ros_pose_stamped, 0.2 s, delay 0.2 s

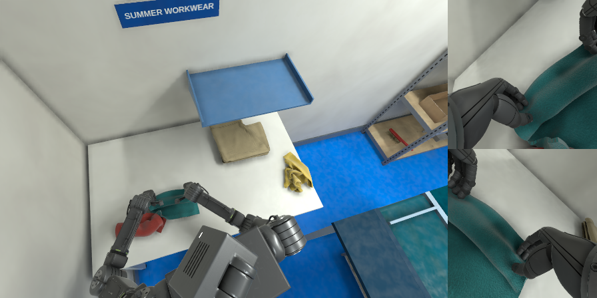R 455 -20 25, -20 10 -98, 97 -14 -21, 15, tips 13 24 105, 18 53 105, 3 52 106, -11 49 103, -23 52 92. L 497 149 26, -22 -2 -98, -95 22 21, 14, tips 13 -25 105, 18 -52 106, 3 -52 106, -11 -52 102, -24 -52 92. Base. Camera 88 32 1214, 39 -25 -88, -45 -89 6
right_pose: {position: {x: 0.4551, y: -0.0203, z: 0.0253}, orientation: {x: -0.753, y: -0.649, z: 0.044, w: 0.102}}
right_gripper: {position: 0.0152}
right_thumb: {thumb_x: 0.0126, thumb_y: 0.0243, thumb_z: 0.1047}
right_index: {index_x: 0.0178, index_y: 0.0527, index_z: 0.1053}
right_middle: {middle_x: 0.0030, middle_y: 0.0515, middle_z: 0.1058}
right_ring: {ring_x: -0.0106, ring_y: 0.0490, ring_z: 0.1027}
right_little: {little_x: -0.0234, little_y: 0.0519, little_z: 0.0919}
left_pose: {position: {x: 0.4972, y: 0.1491, z: 0.0261}, orientation: {x: 0.622, y: -0.775, z: -0.063, w: 0.092}}
left_gripper: {position: 0.0144}
left_thumb: {thumb_x: 0.0126, thumb_y: -0.0251, thumb_z: 0.1054}
left_index: {index_x: 0.0177, index_y: -0.0522, index_z: 0.1057}
left_middle: {middle_x: 0.0035, middle_y: -0.0520, middle_z: 0.1058}
left_ring: {ring_x: -0.0106, ring_y: -0.0515, ring_z: 0.1019}
left_little: {little_x: -0.0236, little_y: -0.0519, little_z: 0.0915}
base: {forward: 0.0000, left: 0.0000, turn_left: 0.000}

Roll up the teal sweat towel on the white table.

right_pose: {position: {x: 0.4532, y: -0.0201, z: 0.0256}, orientation: {x: -0.753, y: -0.649, z: 0.044, w: 0.102}}
right_gripper: {position: 0.0000}
right_thumb: {thumb_x: 0.0129, thumb_y: 0.0322, thumb_z: 0.1045}
right_index: {index_x: 0.0178, index_y: 0.0441, index_z: 0.1056}
right_middle: {middle_x: 0.0029, middle_y: 0.0424, middle_z: 0.1053}
right_ring: {ring_x: -0.0107, ring_y: 0.0404, ring_z: 0.1021}
right_little: {little_x: -0.0236, little_y: 0.0429, little_z: 0.0919}
left_pose: {position: {x: 0.4947, y: 0.1497, z: 0.0254}, orientation: {x: 0.622, y: -0.775, z: -0.064, w: 0.093}}
left_gripper: {position: 0.0000}
left_thumb: {thumb_x: 0.0125, thumb_y: -0.0362, thumb_z: 0.1044}
left_index: {index_x: 0.0178, index_y: -0.0438, index_z: 0.1053}
left_middle: {middle_x: 0.0035, middle_y: -0.0437, middle_z: 0.1055}
left_ring: {ring_x: -0.0106, ring_y: -0.0439, ring_z: 0.1020}
left_little: {little_x: -0.0231, little_y: -0.0438, little_z: 0.0916}
